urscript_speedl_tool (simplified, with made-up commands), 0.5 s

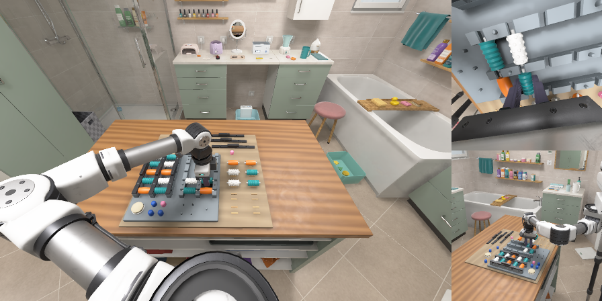R -74 541 387, 4 100 0, 1 0 100, 24. Base. Camera 590, 0 70 71, 100 0 0

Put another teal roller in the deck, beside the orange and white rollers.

speedl(in_tool([-0.002, 0.000, 0.006, 0.00, 0.04, 0.00]), a=5)
rq_move(177)
set_base([0.000, 0.000, 0.000])
